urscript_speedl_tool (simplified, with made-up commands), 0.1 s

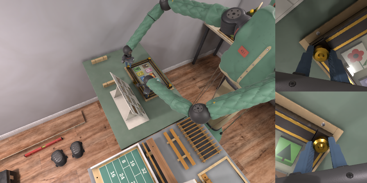R -86 1218 1133, 0 100 0, -94 0 34, 28. L 94 1218 783, 0 100 0, 35 0 94, 29. Base. Camera 1267, 0 83 56, 100 -1 0

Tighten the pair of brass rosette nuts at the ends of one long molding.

right: speedl(in_tool([-0.002, -0.009, 0.001, 0.00, 0.01, -1.88]), a=5)
right: rq_move(164)
left: speedl(in_tool([0.003, 0.001, 0.000, 0.01, 0.00, -1.95]), a=5)
left: rq_move(153)
set_base([0.000, 0.000, 0.00])
